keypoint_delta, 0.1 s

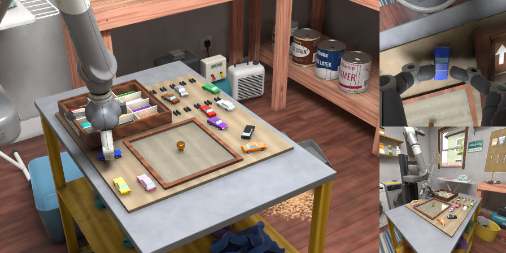R -268 876 1308, -1 100 7, -19 -7 98, 22, tips 0 -24 158, 30 125 157, 0 22 161, -30 122 159. Base. Camera 914, -2 52 85, 100 4 0

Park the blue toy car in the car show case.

R500504501501501495499500503t500499501i500501500m500500500r500503497 B500500500
